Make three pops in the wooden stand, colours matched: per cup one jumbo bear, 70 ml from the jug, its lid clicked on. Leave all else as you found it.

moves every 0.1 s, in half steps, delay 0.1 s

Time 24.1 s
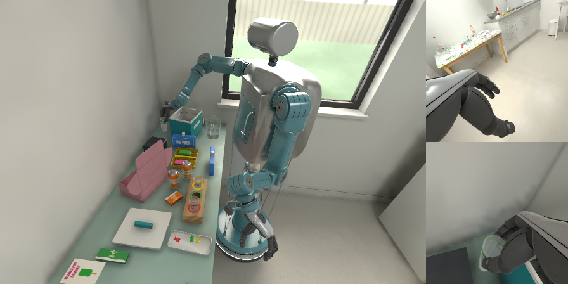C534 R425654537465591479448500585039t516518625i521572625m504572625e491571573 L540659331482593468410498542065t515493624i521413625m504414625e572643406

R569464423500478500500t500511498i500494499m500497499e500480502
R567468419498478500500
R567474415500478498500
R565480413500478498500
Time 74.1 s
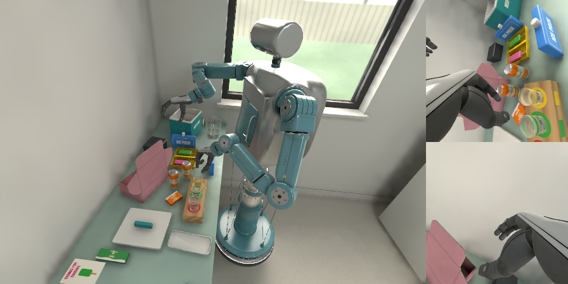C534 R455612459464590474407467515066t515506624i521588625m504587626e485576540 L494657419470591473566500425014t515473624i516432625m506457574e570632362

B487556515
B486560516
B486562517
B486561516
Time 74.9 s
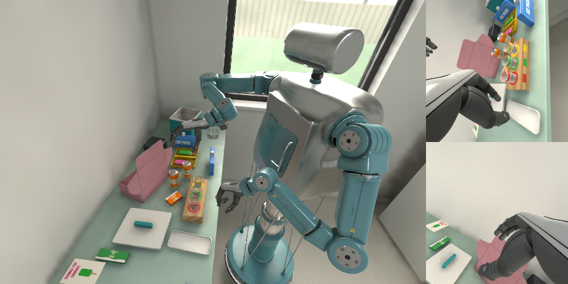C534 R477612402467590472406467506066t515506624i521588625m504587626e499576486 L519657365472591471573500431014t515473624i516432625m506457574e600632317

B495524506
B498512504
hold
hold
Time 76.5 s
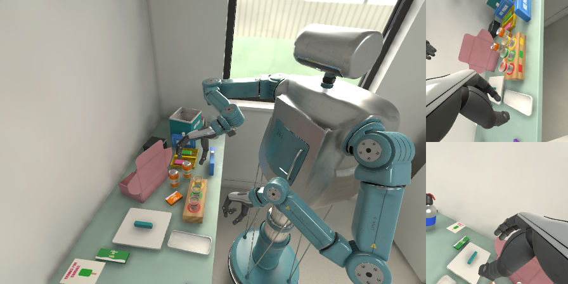C534 R484615390477589460403479509066t515506624i521588625m504587626e502579478 L523657359472591470574500432014t515473624i516432625m506457574e604632311

R539516454456506459500
R545512449449510451500
R547506447443514441500
R547498449437518433500
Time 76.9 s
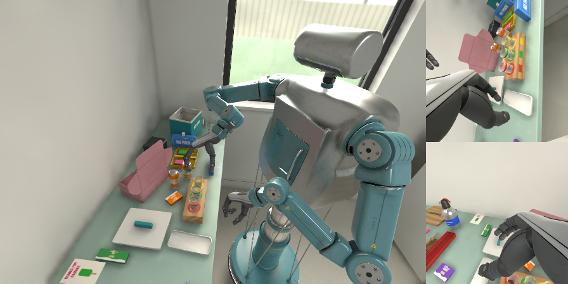C534 R495617377504570429404521516066t515506624i521588625m504587626e504591478 L523657359472591470574500432014t515473624i516432625m506457574e604632311

R545488451435522425500
R539478456433528417500
R530470464429532409500
R514464476427536401500
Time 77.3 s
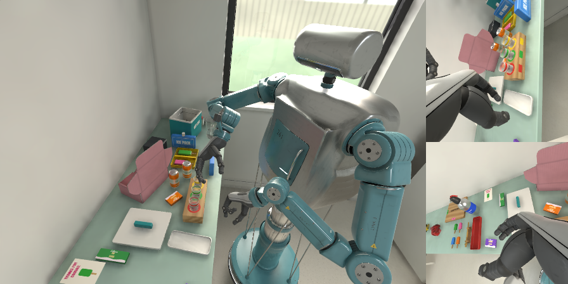C534 R503612368515529405430571510066t515506624i521588625m504587626e509601479 L523657359472591470574500432014t515473624i516432625m506457574e604632311

R496458490427538393500
R478456506427540387500
R458462526427542383500
R441470547425542379500e580566525
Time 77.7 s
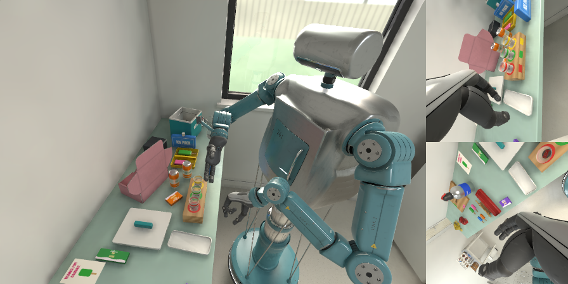C534 R500601367487473405499596473066t515506624i521588625m504587626e521617482 L523657359472591470574500432014t515473624i516432625m506457574e604632311

R425482571421542377500e584558527
R413498595419544379500e592552529
R407518617417544383500e598546531
R410536639413544387500e602538531
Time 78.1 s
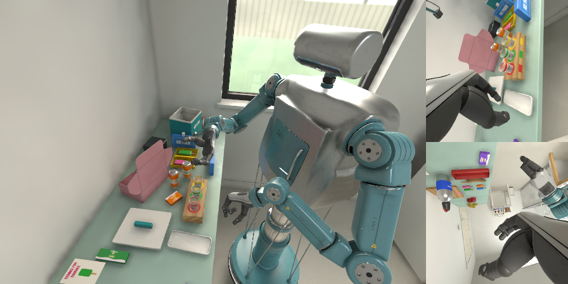C534 R482598385429464439548540422066t515506624i521588625m504587626e538630487 L523657359472591470574500432014t515473624i516432625m506457574e605632311

R416552661411546395500e606530531
R428564681409548405500e608520531
R444574697407550417500e608510531
R464580708407552429500e606502529
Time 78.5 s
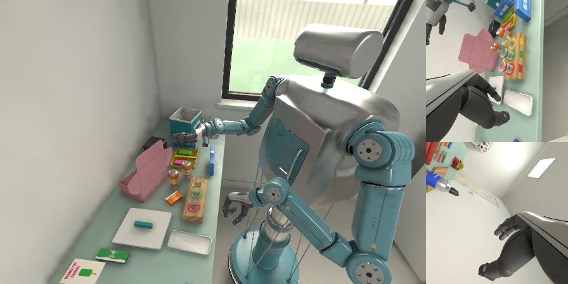C534 R463613427402509484509446416066t515506624i521588625m504587626e565636496 L523657359472591470574500432014t515473624i516432625m506457574e605632311

R485580716409554441500e604494527
R507574720415556455500e600486525
R527566720422558467500e594480523
R545558713428558479500e588474521
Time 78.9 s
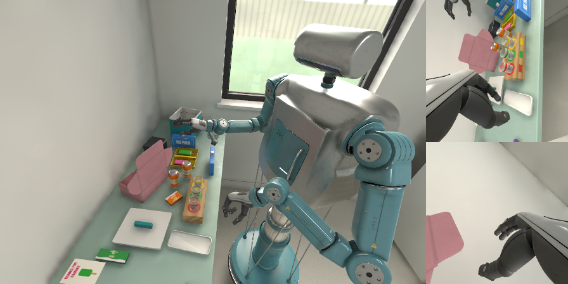C534 R463628467407538503464415462066t515506624i521588625m504587626e580634501 L523657359472591470574500432014t515473624i516432625m506457574e605632311

R558544703436558489500e580470519
R568530689444554497500e570466517
R574518673454550503500e562466515
R576506655462546506500e554466513
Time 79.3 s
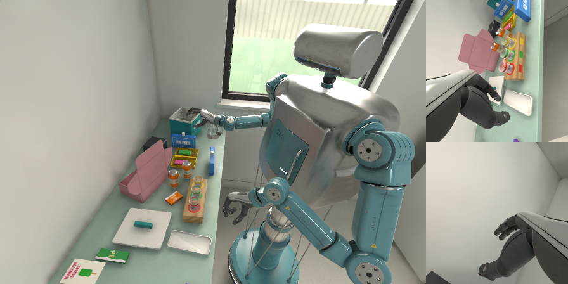C534 R476637510415549518454413519066t515506624i521588625m504587626e597627506 L523657359472591470574500432014t515473624i516432625m506457574e605632311

R574498635468542510500e546468511
R567492613474536512500e538472510
R559488591482530512500e530476508
R549486571486524510500e522480506
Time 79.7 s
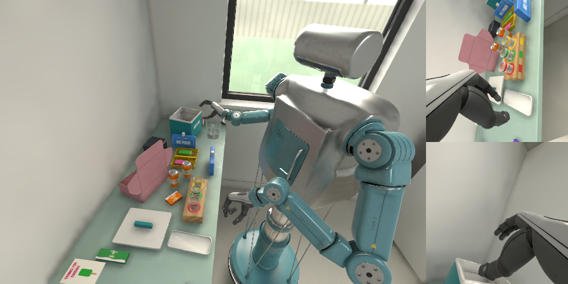C534 R493635540418548532472418550066t515506624i521588625m504587626e609618510 L523657359472591470574500432014t515473624i516432625m506457574e604633311

R537488554490518508500e516484504
R524492534494512506500e510490502
R512496516
hold
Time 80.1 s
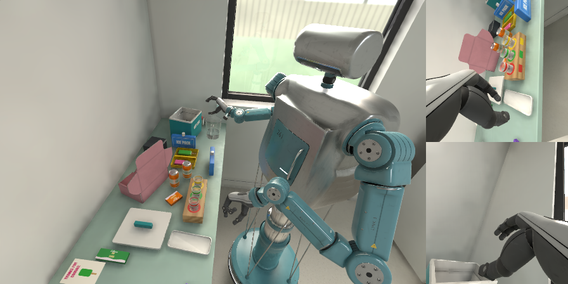C534 R498633548419546537480420556066t515506624i521588625m504587626e612616510 L523657359472591470574500432014t515473624i516432625m506457574e604632311

hold
hold
hold
R502508500494506496500
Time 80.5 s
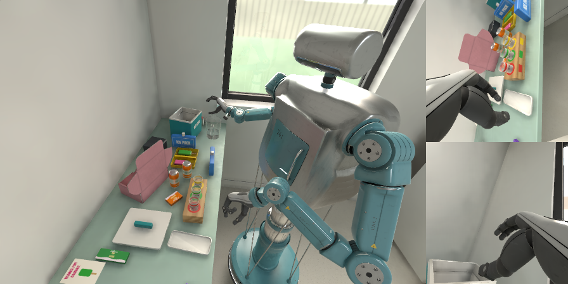C534 R498633548420546538480420556066t515506624i521588625m504587626e612616510 L523657359472591470574500432014t515473624i516432625m506457574e604632311

R504514502486510494500
R504518504480516490500
R506522504476518488500
R506524504474518488500
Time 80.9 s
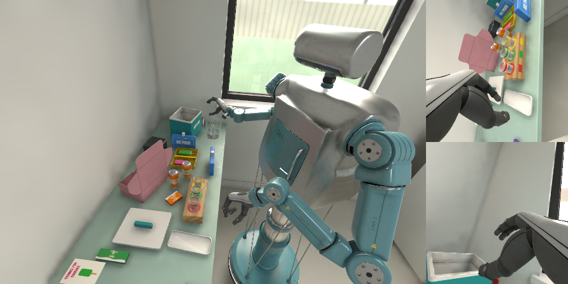C534 R499636549425554539482427566066t515506624i521588625m504587626e612616510 L523657359472591470574500432014t515473624i516432625m506457574e604632311

R508526506474520486500e486496514
R508526506474520486500e482496516
R506526504474520486500e480500514
R506526506474520486500e478504512
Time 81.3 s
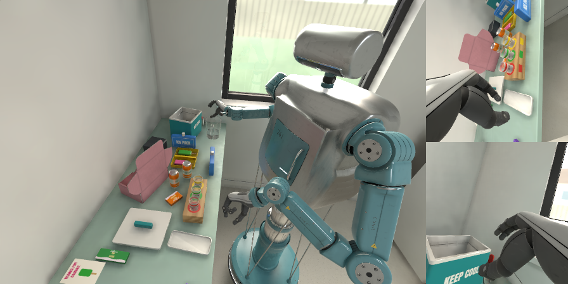C534 R502643550436568537486443581066t515506624i521588625m504587626e609616512 L523657359472591470574500432014t515473624i516432625m506457574e605632311

R506526506474520486500e476504512
R508526506474520486500
R506526506474520488500
R506526506474520486500
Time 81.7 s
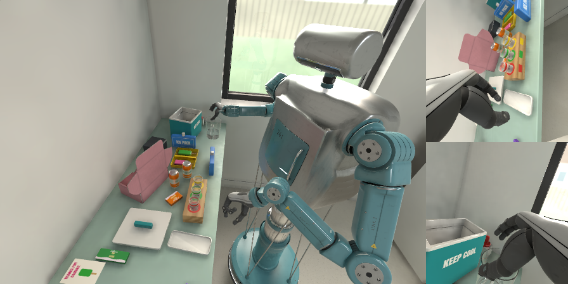C534 R503648551448580531494461592066t515506624i521588625m504587626e604617514 L523657359472591470574500432014t515473624i516432625m506457574e604632311

R506526508474520486500
R508524508474520486500e470504510
R508524508474518488500e472502510
R506520504480514490500
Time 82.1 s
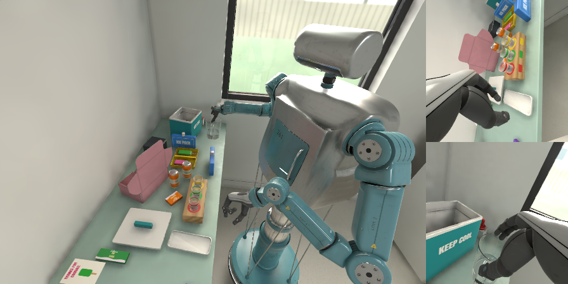C534 R505654552459589521505479598066t515506624i521588625m504587626e598619515 L523657359472591470574500432014t515473624i516432625m506457574e604632311

R504514504486510492500
R502506502492506496500
hold
R500502500
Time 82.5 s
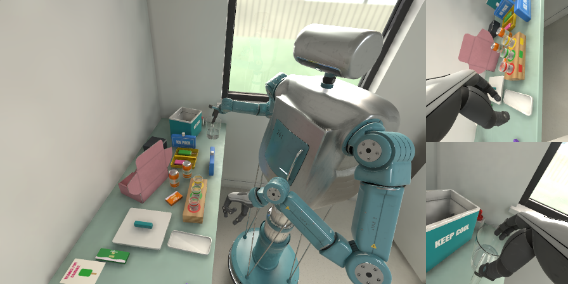C534 R506657552464592515511488599066t515506624i521588625m504587626e594620516 L523657359472591470574500432014t515473624i516432625m506457574e604632311

hold
hold
R496524500
R492548500500502500500
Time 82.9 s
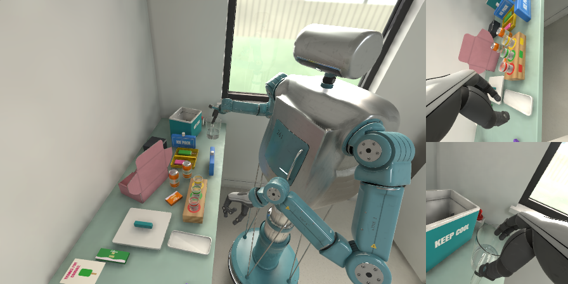C534 R506657552464592515511488599066t515506624i521588625m504587626e594620516 L523657359472591470574500432014t515473624i516432625m506457574e604632311

R492560500e490514488
R496558500
R500554500
R500550498
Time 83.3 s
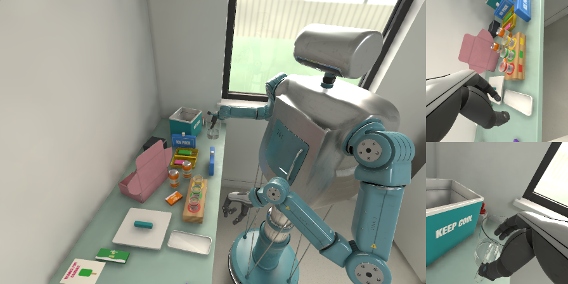C534 R505670552465592516512488599066t515506624i521588625m504587626e592623514 L523657359472591470574500432014t515473624i516432625m506457574e604632311

R500544500
R500540500
R500524500
hold
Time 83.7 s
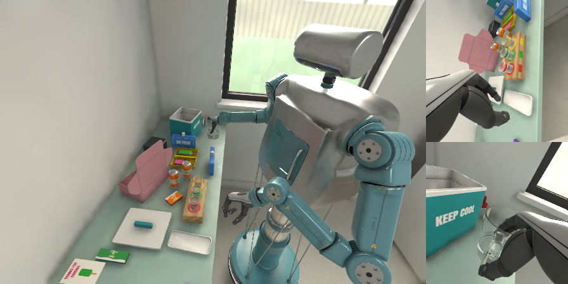C534 R505679552465592516511488599066t515506624i521588625m504587626e591626510 L523657359472591470574500432014t515473624i516432625m506457574e605632311

hold
Rt500503500i500497500m500497500
Rt500505500i500495500m500495500
Rt500505500i500495500
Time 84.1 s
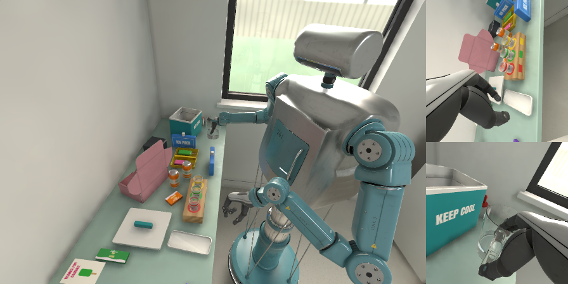C534 R505679552465592516511488599064t515507624i521586625m504586626e591626510 L523657359472591470574500432014t515473624i516432625m506457574e605632311

Rt500505500i500495500m500495500
Rt500504500i500495500m500495500
Rt500504500i500495500m500494500
Rt500504500i500495500m500494500
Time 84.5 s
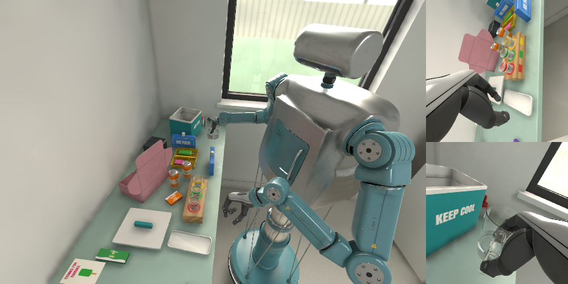C534 R505679552465592516512488599052t515513624i521580625m504580626e591626510 L523657359472591470574500432014t515473624i516432625m506457574e605632311

Rt500504500i500500499m500500499
Rt500504500i500501500
Rt500504500
Rt500504500
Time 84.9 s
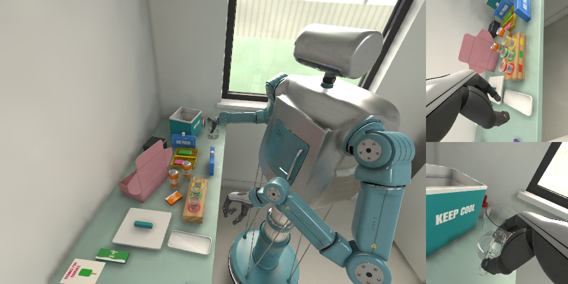C534 R505679552465592516511488599047t515517624i521580625m504579625e591626510 L523657359472591470574500432014t515473624i516432625m506457574e605632311

Rt500504499i500497500m500498500
Rt501515497i500489498m500494499
Rt502525494i499483497m500491498
Rt502528493i499482497m500491498
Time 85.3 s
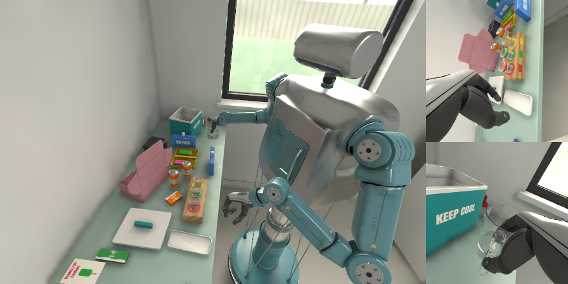C534 R505679552465592516511488599043t515519624i521577625m504578625e591626510 L523657359472591470574500432014t515473624i516432625m506457574e605632311

Rt502529492i499482497m500490498
hold
Ri500482496
hold
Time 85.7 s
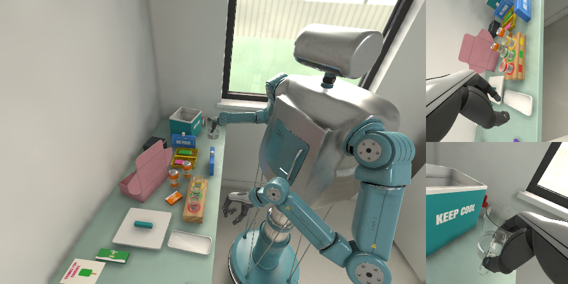C534 R505679552465592515511488599042t515520624i520577625m504577625e591626510 L523657359472591470574500432014t515473624i516432625m506457574e604632311

hold
hold
hold
R500500502
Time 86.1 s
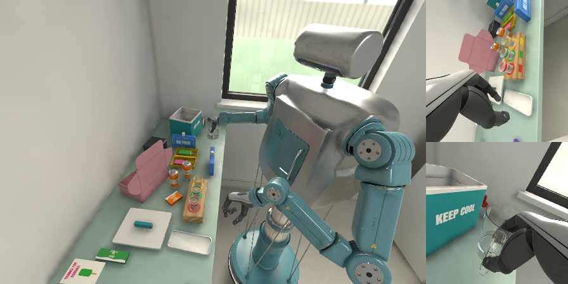C534 R505679552465592516512488599042t515520624i521577625m504577625e591626510 L523657359472591470574500432014t515473624i516432625m506457574e604632311

hold
hold
hold
R500478500e504490512 Lt500495500i500504500
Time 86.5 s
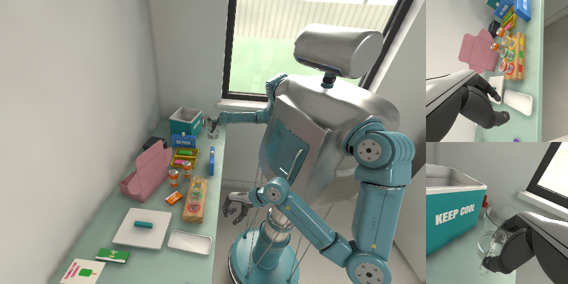C534 R505679552465592515512488599042t515520624i521577625m504577625e591626510 L523657359472591470574500432014t515473624i516432625m506457574e604632311

R500456500e506484518
R496438498e506484518
R496428494502498500500e504484516 Lt500501500i499500500
R490422484502496500500e500484518 Lt500496499i500504499m500500499
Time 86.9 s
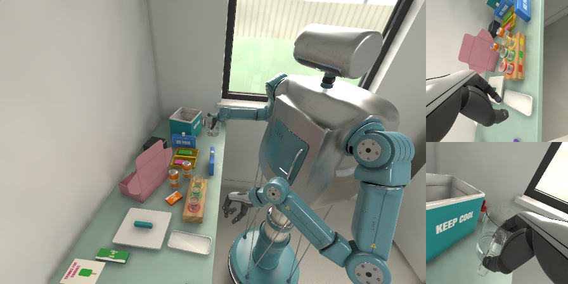C534 R505670552464592515511489599042t516520624i521577625m504577625e592624513 L523657359472591470574500432008t515469624i516435625m506457574e604632311

R484418476502492500500e494484520 Lt500499500i500501500m500500501
R480416470502490500500e488484520 Lm500500501
R478416466502490500500e482484520 Lt500496499i500504499m500500499
R476418462502488500500e476484520 Lt500501500i500501500m500499500
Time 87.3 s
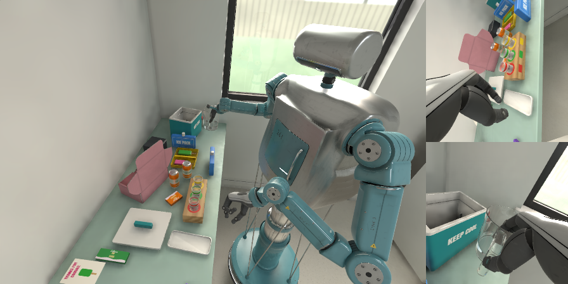C534 R501653547463592513506489599042t516520624i521577625m504577625e591620517 L523657359472591470574500432006t515468624i516436625m506457574e604633311

R476420458502486500500e472484520 Lt500499500
R473422456502482500500e470484522 Lt500496499i500503499m500500498
R471424454502480500500e464482522 Lt500502501i500500501m500500501
R471428450502478500500e462480522 Lt500499500i500501500m500501500
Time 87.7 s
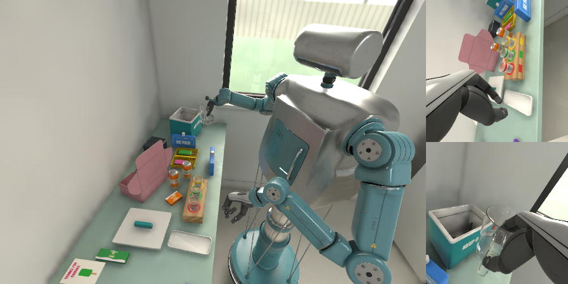C534 R496637538462592509495489599042t516520624i521577625m504577625e586617521 L523657359472591470574500432002t515465624i516440624m506456573e605632311

R469430446502474500500 Lt500504501i500498501m500500501
R467436442500470500500
R465442440500466500500
R465450440500464500500
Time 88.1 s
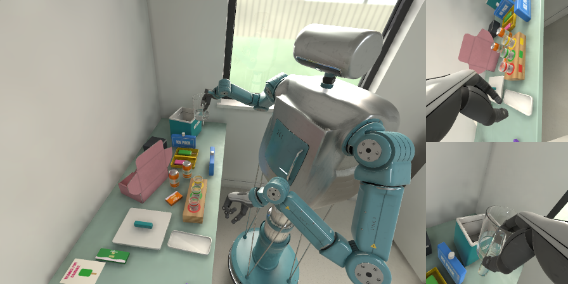C534 R489624527462592501476489596042t516520624i521577625m504577625e577613525 L523657359472591470574500432006t515468624i516438625m506456574e604632311

R467456442500462500500
R469464446498462500500e474476514
R471468448498462500500t501527492m500489497
R473474452498462500500
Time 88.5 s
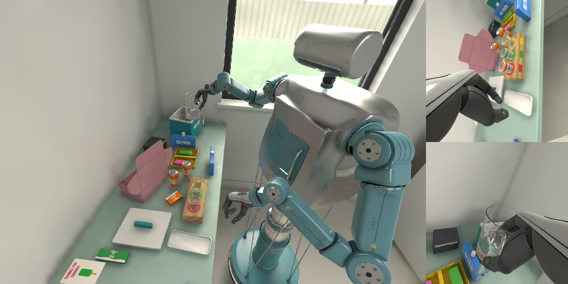C534 R482616514464593489451491586042t516520624i521577625m504577625e570609528 L523657359472591470574500432006t515468624i516438625m506456574e604632311

R475476452498462498500
R477478454498462498500
R479480454498462498500
R483484454498462498500
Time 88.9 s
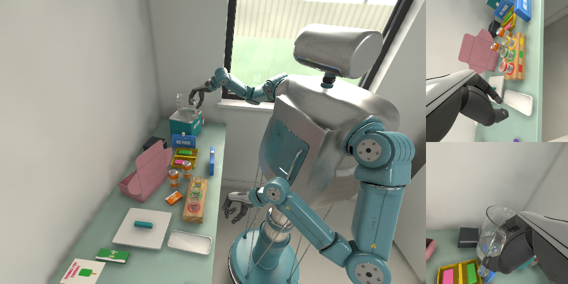C534 R477611504470593478429494570042t516520624i520577625m504577625e565605530 L523657359472591470574500432006t515468624i516438625m506456574e604632311

R485484452498464498500
R489484450496464496500
R493486448496462496500e480472508
R497490444496462494500
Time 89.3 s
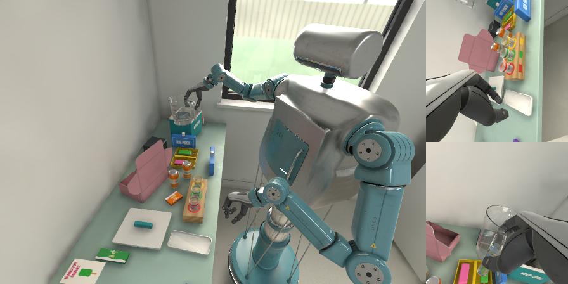C534 R475609493481593468413499548042t515520624i520577625m504577625e560601531 L523657359472591470574500432006t515468624i516438625m506456574e604632311

R501492440498464494500
R507496432498464492500
R515500424498464492500
R523504420498466490500
